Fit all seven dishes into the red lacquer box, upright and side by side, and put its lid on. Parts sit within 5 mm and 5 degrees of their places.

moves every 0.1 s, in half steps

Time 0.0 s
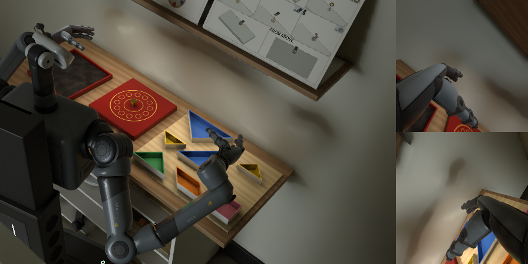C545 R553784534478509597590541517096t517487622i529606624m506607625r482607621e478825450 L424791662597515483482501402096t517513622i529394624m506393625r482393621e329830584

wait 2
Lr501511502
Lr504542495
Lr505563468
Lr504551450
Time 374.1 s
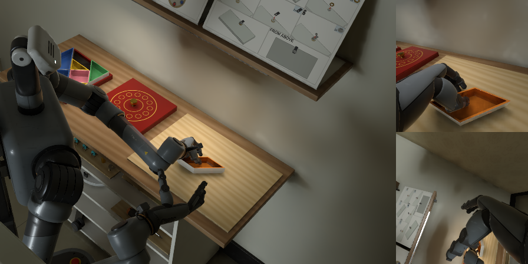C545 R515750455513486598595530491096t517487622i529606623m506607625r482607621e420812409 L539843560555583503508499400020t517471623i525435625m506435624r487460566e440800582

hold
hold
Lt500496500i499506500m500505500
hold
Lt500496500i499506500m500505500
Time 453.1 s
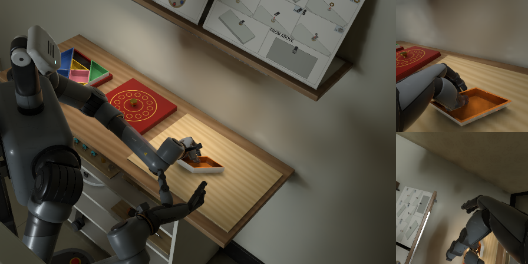C545 R515750455513486598595530491096t517487622i529606623m506607625r482607621e420812409 L538843561555584505510499401010t517467623i525441625m506441624r487460566e439801581

Lt500497500i499505500m500505500
Lt500497500i499506500m500505500
Lt500497500m500505500
Lt500497500i500501499m500500499
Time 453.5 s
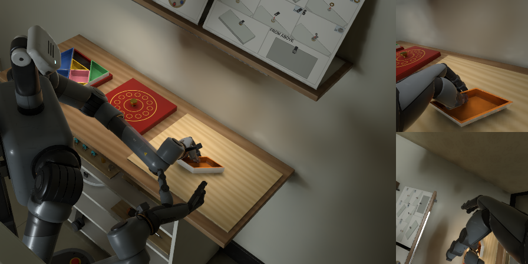C545 R515750455513486598595530491096t517487622i529606623m506607625r482607621e420812409 L538843561555583505511499401001t517464623i524446625m506446625r487460566e439801581

L499502498t500498500m500499499
Lt501487495i499510496m500507496r500500499
Lt504473487i498518493m500515493r500500497
Lt506463479i498523489m500520489
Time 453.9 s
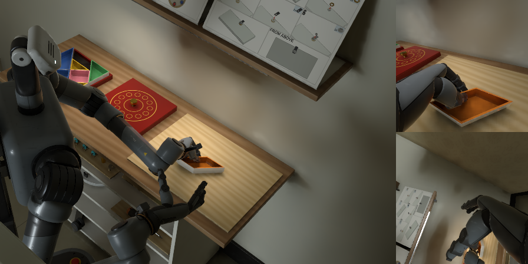C545 R515750455513486598595530491096t517487622i529606623m506607625r482607621e420812409 L538843561555583505510499401000t517462623i524448625m506448623r487459564e439801581

L500496500r500500497
L500486500m500517490r500500497
L500472500t506466482i498520491m500516491
L500462500t504473487i499517493m500513493r500500497
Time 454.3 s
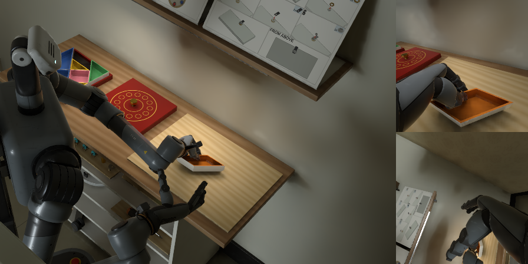C545 R515750455513486598595530491096t517487622i529606623m506607625r482607621e420812409 L538840561555583505510499401000t516462623i524448625m506448624r487459561e439800582

L502454499500506500500t504475488i499516493m500512493e506484517
L503450501500512500500t505471485i499518491m500514492r500499497
L504458500500522500500t506467482i498520490m500516491
L509468500500530500500t507463479i498521489m500517489r500499498
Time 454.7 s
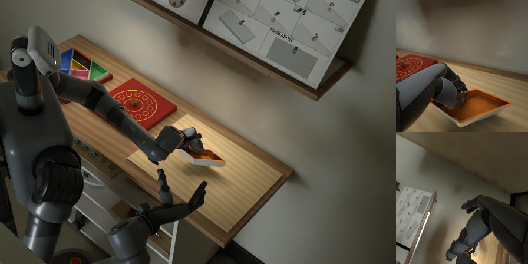C545 R515750455513486598595530491096t517487622i529606623m506607625r482607621e420812409 L539830560555583498498499400000t516462623i524448625m506448624r487458558e439797586

L510480502498540501500r500499499
L512488501498548501500r500499499e471476551
L513494500499552498500e470472552
L515498499499554498500
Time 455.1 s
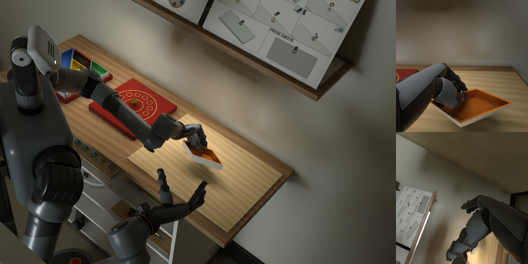C545 R515750455513486598595530491096t517487622i529606623m506607625r482607621e420812409 L542828560551583479463499407000t516462623i524448625m506448623r486457556e434792596

L513504500498550501500
L511508499498542501500
L509510500498532501500
L507512501498524501500
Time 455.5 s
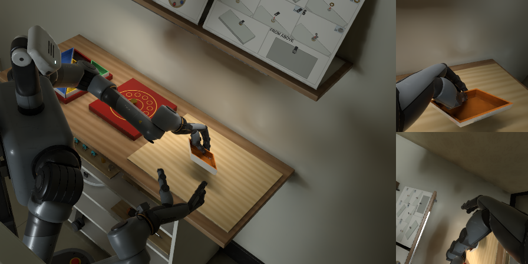C545 R515750455513486598595530491096t517487622i529606623m506607625r482607621e420812409 L544830559542583465438498421000t516462623i524448625m506448623r486457556e430789602

L503510501499514498500
L500508500
hold
hold
hold
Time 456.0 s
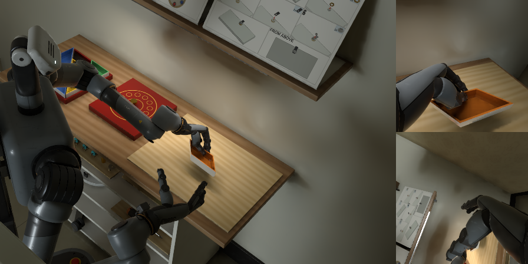C545 R515750455513486598595530491096t517487622i529606623m506607625r482607621e420812409 L544831559541583463435498424000t516462623i524448625m506448623r486457556e429789602

L498504501
L499510503e498498501
L499518503501500497500e497504499
L500524504501498493500e491512495
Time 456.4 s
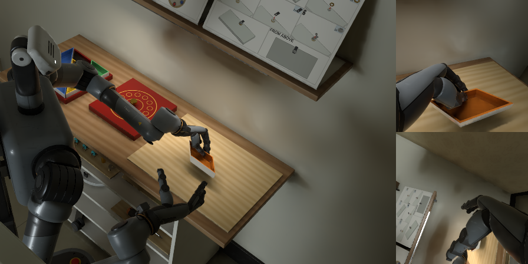C545 R515750455513487598595530491096t517487622i529606623m506607625r482607621e420812409 L544834559543583463435500424000t516462623i524448625m506448623r486457556e428789602

L497530504501498493500
L497532504501498493500
L497532504502498495500
L498528501
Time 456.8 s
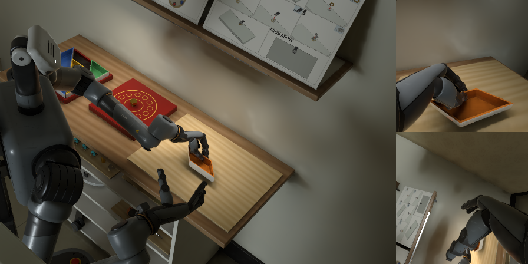C545 R515750455513487598595530491096t517487622i529606623m506607625r482607621e419812409 L544841560547581465437503423000t516462623i524448625m506448623r486457556e426793600

L498522501501500497500
L498516501
L498508501
L498508501
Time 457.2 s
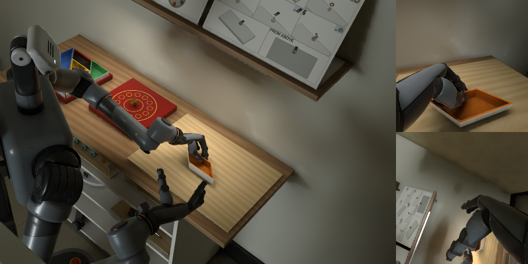C545 R514750455513486598595530491096t517487622i529606623m506607625r482607621e419812409 L544843560548580465436505423000t517462622i524448625m506448623r486457556e425795599

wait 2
L500506500t503480492i499511495m500509495
L500502500t499500500i500501500m500501500
L500500500t500501500i500499500m500499500
Lt500501500i500499500m500499500
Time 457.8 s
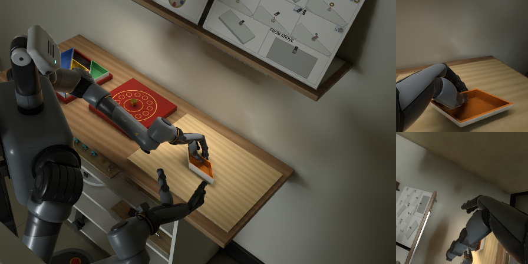C545 R515750455513486598595530491096t517487622i529606623m506607625r482607621e419812409 L544843560548581465437504423001t516464623i524447625m506447624r486457556e425795599

Lt500501499i500498499m500498499
Lt500502500i500497500m500497500
Lt500508500i501486500m500490500r500501504
L498494501t500509501i501489500m500490501r500502506
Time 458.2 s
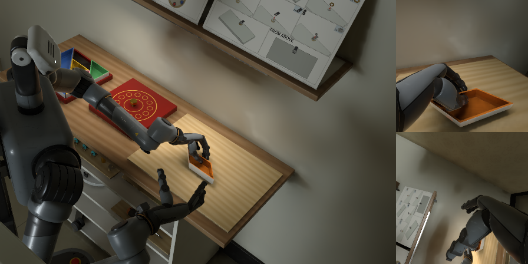C545 R515750455513486598595530491096t517487622i529606623m506607625r482607621e419812409 L544843560548581465437504423013t516469623i525438625m506440624r487458559e425795599

L500482500501500502500t500505501i501493500r500502507
L502470499502500504500r500501505e512480512
L504460498508500512500t500499500r500500504
L504458498514500520500
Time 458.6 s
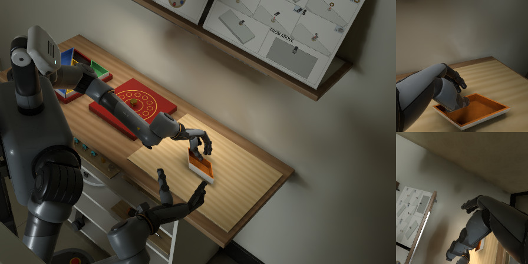C545 R515750455513486598595530491096t517487622i529606623m506607625r482607621e420812409 L544837560543585468436503423020t516472624i525435625m506435624r487460565e428791601

L506464495521502530500
L507472492528504540500r500500501
L507482492531504545500
L506494490530504543500e570458462
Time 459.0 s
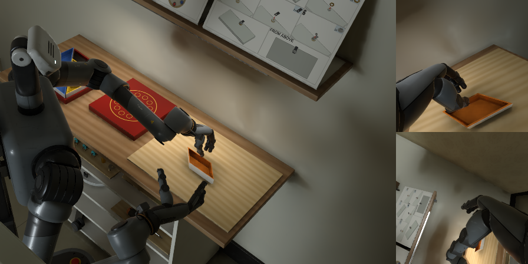C545 R515750455513486598595530491096t517487622i529606623m506607625r482607621e420812409 L544832559515598486434499425020t516472623i525435625m506435624r487460567e441782598

L505500493525504534500e558466463
L503502496518504524500
L502506499511502515500
L500506500505500506500
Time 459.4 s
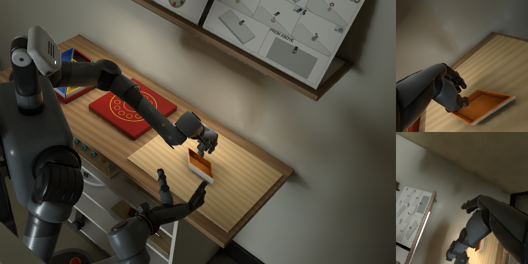C545 R515750455513486598595530491096t517487622i529606623m506607625r482607621e420812409 L544834559499600498433498426020t516472623i525435625m506435624r487460567e450777591

hold
L500502500
L502500499
hold
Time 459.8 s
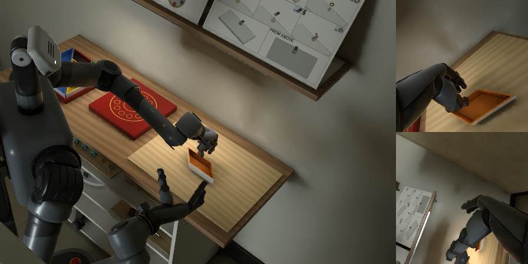C545 R515750455513486598595530491096t517487622i529606623m506607625r482607621e420812409 L545834559498600498433497426020t516472623i525435625m506435624r487460567e451778591

hold
hold
L500504500
L498510501500502500500
L498520501
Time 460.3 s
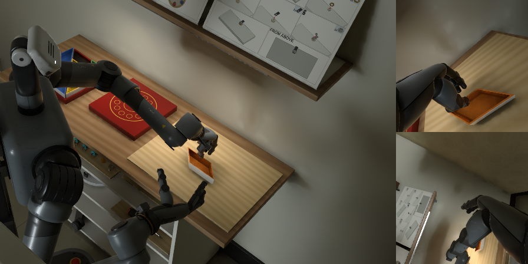C545 R515750455513486598595530491096t517487622i529606623m506607625r482607621e420812409 L544835559498600498432497427020t516472623i525435625m506435624r487460567e451778590

L498526501
L500530500
L500528500
L498522501
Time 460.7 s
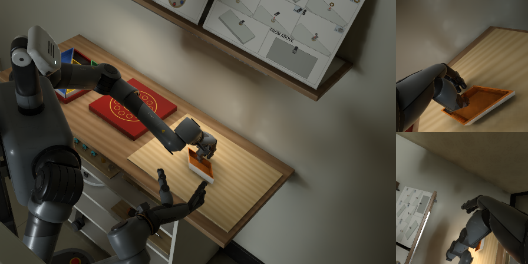C545 R515750455513486598595530491096t517487622i529606623m506607625r482607621e420812409 L544841559498600498432497427020t516472623i525435625m506435624r487460567e450780589

L498514501
L500506500
hold
hold
Lt500497500i500504500m500502500
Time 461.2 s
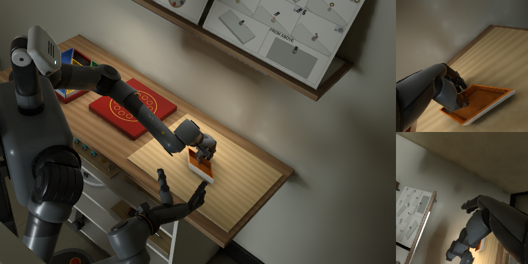C545 R515750455513486598595530491096t517487622i529606623m506607625r482607621e420812409 L544843559498600498432497427020t516472623i525435625m506435624r487460567e450781589

Lt500495500i499506500m500504500
Li499506499m500504500
Lt500496500i499507499m500505500
Lt500496500m500505500
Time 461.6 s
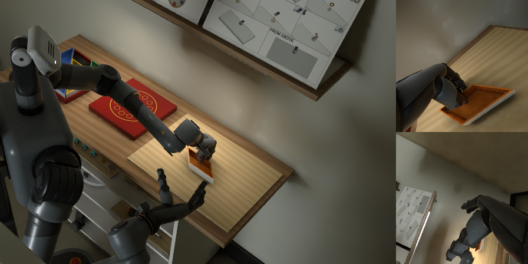C545 R515750455513486598595530491096t517487622i529606623m506607625r482607621e420812409 L544843559498600498432497427008t516466624i524443624m506441624r487460567e450781589

Lt500496500i500504500m500505500
Lt500496500i500501500m500505500
Lt500496500i500499500m500505500
Lt500495500m500504500
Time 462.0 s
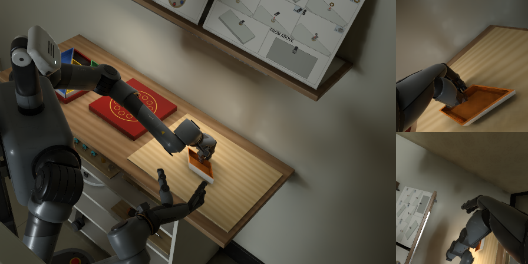C545 R515750455513486598595530491096t517487622i529606623m506607625r482607621e420812409 L544843559499600498432497427001t516463624i524444624m506446625r487460567e450781589

L500494500t502486495i499507498m500506497r500500499
L500486500t504472486i499515494m500513492r500500497
L500474500t506462477i498521490m500519487
L498462501r500500497e503480510
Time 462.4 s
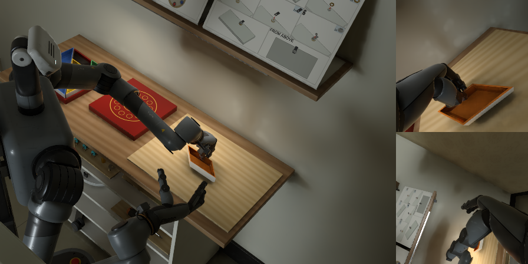C545 R515750455513486598595530491096t517487622i529606623m506607625r482607621e420812409 L544839559499600498432498427000t516459623i524445624m506447624r487459564e450780590

L491452509i498521490r500500497
L482448522501500502500m500518489r500500497
L468454540r500500497
L453462556
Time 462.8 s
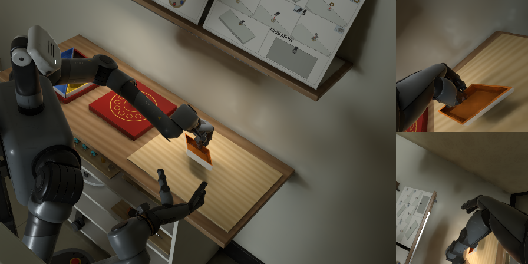C545 R515750455513486598595530491096t517487622i529606623m506607625r482607621e419812409 L539829565498600499432498427000t516459623i524445624m506447624r487459560e447776596

L435472573r500499497e433484568
L424478587e416478574
L419484594e405474570
L417488595t506464479r500499498e397468563
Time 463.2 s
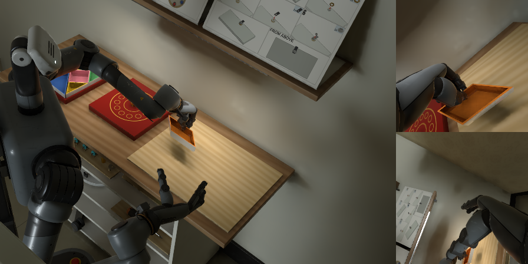C545 R515750455513486598595530492096t517487622i529606623m506607625r482607621e420812409 L523824584499600499432498427000t516459623i524445624m506447624r487458558e429772611

L417490595500502500500
L416490598
L414492599
L416492598
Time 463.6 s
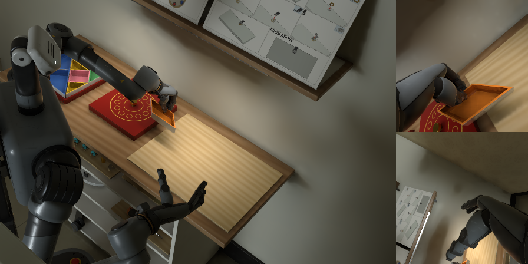C545 R515750455513486598595530492096t517487622i529606623m506607625r482607621e420812409 L504823605499600499431498427000t516459623i524445624m506447624r486458556e405763620

L416494598e403432511
L415494596499500503500
L415496596
L415496596
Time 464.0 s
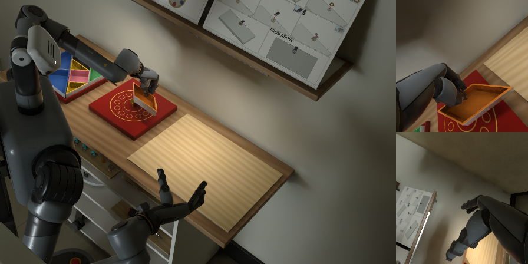C545 R515750455513486598595530492096t517487622i529606623m506607625r482607621e420812409 L486822626498600498431497428000t516459623i524445624m506447624r486458556e384748620

L416498598
L418498597
L416500598
L417500595
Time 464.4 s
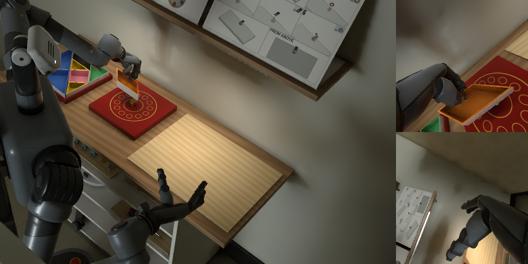C545 R515750455513486598595530491096t517487622i529606623m506607625r482607621e420812409 L468822647498600498431497427000t516459623i524445624m506447624r486458556e372733615

L415502596
L413504597
L416504598500502500500
L415504596
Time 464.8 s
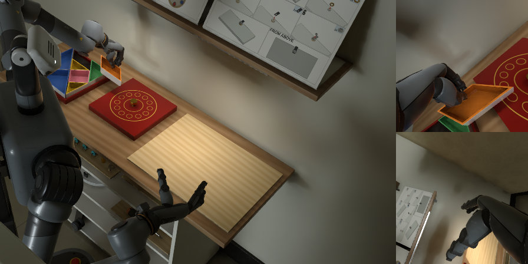C545 R515750455513486598595530491096t517487622i529606623m506607625r482607621e420812409 L449823668499600498430498428000t516459623i524445624m506447624r486458556e369726611

L417506595
L416508598
L416510598
L417512595499500503500
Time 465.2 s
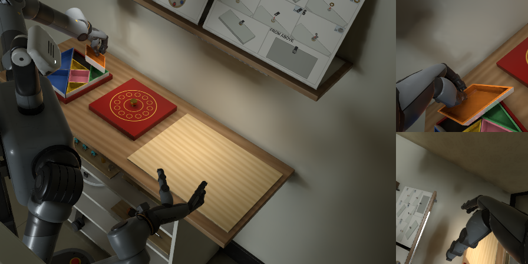C545 R515750455513487598595530491096t517487622i529606623m506607625r482607621e420812409 L431825689499600498431498428000t516459623i524445624m506447624r486458556e369728611

L425514585
L436516570
L451516555
L464514537
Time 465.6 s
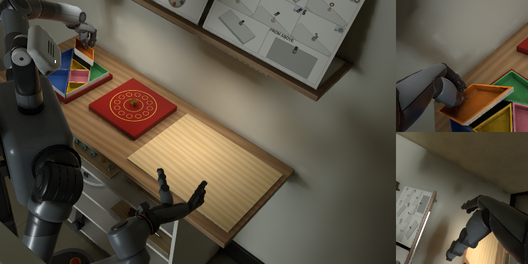C545 R515750455513487598595530491096t517487622i529606623m506607625r482607621e420812409 L418829703498600497431497428000t516459623i524445624m506447624r486458556e372736615

L481512520
L491508509
hold
hold
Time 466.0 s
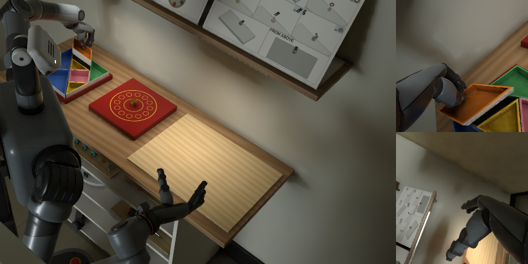C545 R515750455513487598595530491096t517487622i529606623m506607625r482607621e420812409 L416830705498600498431497428000t516459623i524445624m506447624r486458556e373740616

Li498522489
hold
L500500500
hold
L500502500499502498500
L499504498500504496500
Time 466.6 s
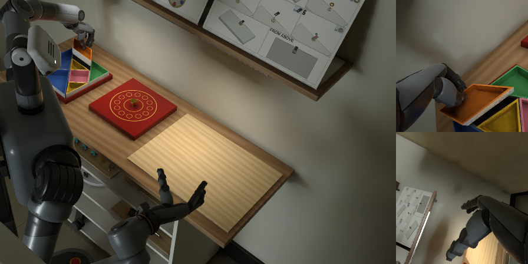C545 R515750455513487598595530491096t517487622i529606623m506607625r482607621e420812409 L416831705498600498430497428000t516459623i524446624m506447624r486458556e374740617

L496512497501504493500
L496520497500504491500
L496526497498506492500e511522508
L499530498499504494500e510524506
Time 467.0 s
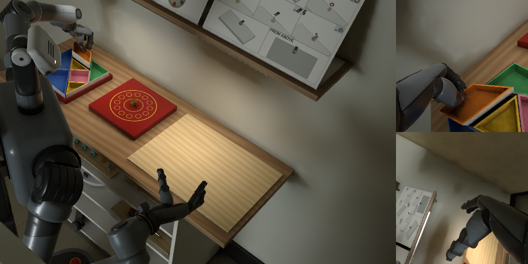C545 R515750455513486598595530491096t517487622i529606623m506607625r482607621e420812409 L416835705504600498428501431000t516459623i524446624m506447624r486458556e374743617

L502530499500502496500e504526503
L499528498
L497522499
L499518498
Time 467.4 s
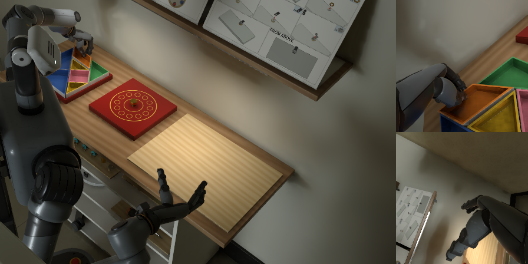C545 R515750455513487598595530491096t517487622i529606623m506607625r482607621e420812409 L416841705506600497427503432000t516459623i524446624m506447624r486458556e375748618

L500512500
L500508500e496512500
hold
hold
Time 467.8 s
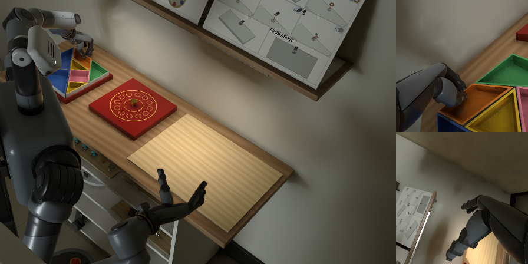C545 R515750455513487598595530491096t517487622i529606623m506607625r482607621e420812409 L416843705506600498427503432000t516459623i524446624m506447624r486458556e375750618

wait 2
Lt503481492i499512495m500510495
Lt500499500i500501500m500501500
L500498500t500501500i500499500m500499500
Lt500501500i500498500m500498500e494504501
Lt500501499i500498499m500498499
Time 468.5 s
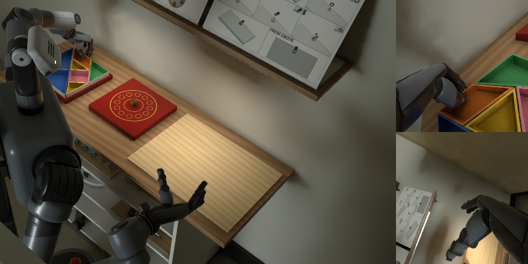C545 R515750455513487598595530491096t517487622i529606623m506607625r482607621e420812409 L416843705506600498427503432002t516462623i524444625m506445625r486458556e374751618

Lt500501499i500497499m500498499
L500494500t500509500i501492500m500491500r500501504
L502488499t500514501i501487501m500486501r500502506
L503478496t500517501i502484501m500483501r500502507
